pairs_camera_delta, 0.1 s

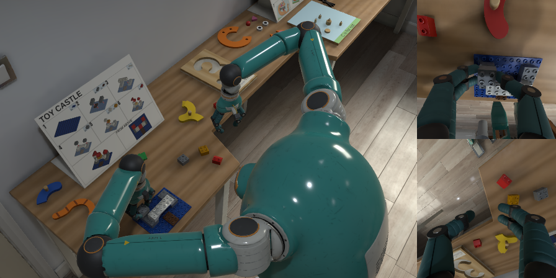R 70 -49 1424, 0 64 76, -93 27 -23, 41, tips 0 -30 145, 12 28 147, -12 28 147. L -217 226 1288, -1 64 77, 61 -61 51, 26, tips 0 22 145, 12 -20 147, -12 -21 146. Base. Camera 1195, 1 -64 -77

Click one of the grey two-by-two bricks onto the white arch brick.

R: position x=+0 y=+0 z=+0 thumb thumb_x=+0 thumb_y=-1 thumb_z=+0 index index_x=+0 index_y=+0 index_z=+0 middle middle_x=+0 middle_y=+0 middle_z=+0 | L: position x=+0 y=+2 z=+2 rotation rx=+0.1 ry=+0.0 rz=+0.0 grip=-15 thumb thumb_x=+0 thumb_y=-17 thumb_z=-6 index index_x=+0 index_y=+13 index_z=-4 middle middle_x=+0 middle_y=+13 middle_z=-4 | base forward=+0 left=+0 turn_left=+0.0
